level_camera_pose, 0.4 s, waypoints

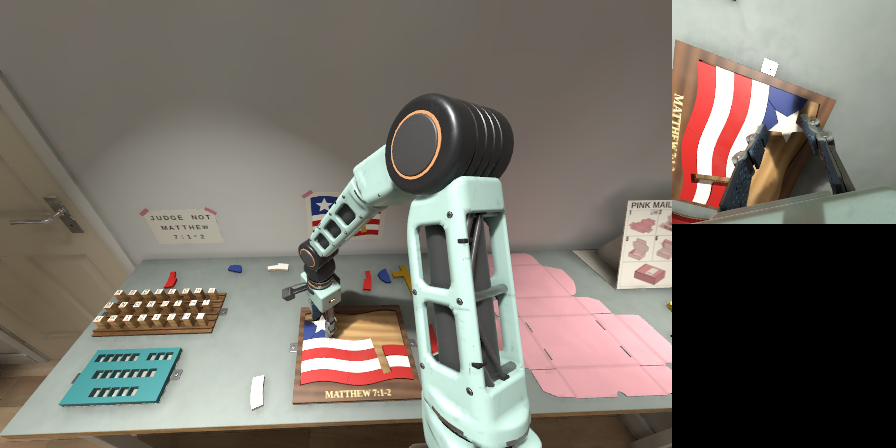R -39 651 399, 0 100 0, -60 0 80, 57. Base. Camera 1491, 0 60 80, 100 0 0
R490663350500600500440500580057 B500500500

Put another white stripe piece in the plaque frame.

R480657339500600500419500559042
